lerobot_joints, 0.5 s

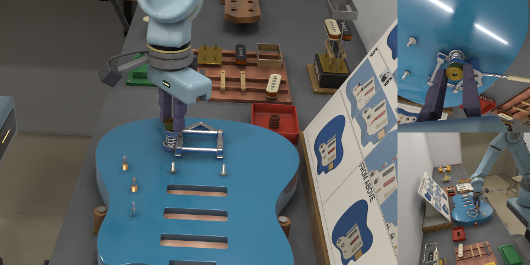R joints -6 26 -4 122 -6 38 -51, 477 17 97, 0 0 -100, -64 77 0, 22. Torso joints 524. Base. Camera 525 -871 583, 0 87 -50, 100 2 4
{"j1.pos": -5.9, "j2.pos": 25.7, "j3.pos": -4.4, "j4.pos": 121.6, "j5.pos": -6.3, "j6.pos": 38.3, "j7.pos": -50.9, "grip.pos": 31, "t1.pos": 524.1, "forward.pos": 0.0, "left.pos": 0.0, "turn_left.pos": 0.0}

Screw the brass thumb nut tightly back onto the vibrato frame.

{"j1.pos": -19.7, "j2.pos": 28.5, "j3.pos": -21.9, "j4.pos": 119.2, "j5.pos": 7.0, "j6.pos": 41.8, "j7.pos": -0.4, "grip.pos": 18, "t1.pos": 525.3, "forward.pos": 0.0, "left.pos": -0.2, "turn_left.pos": 0.0}
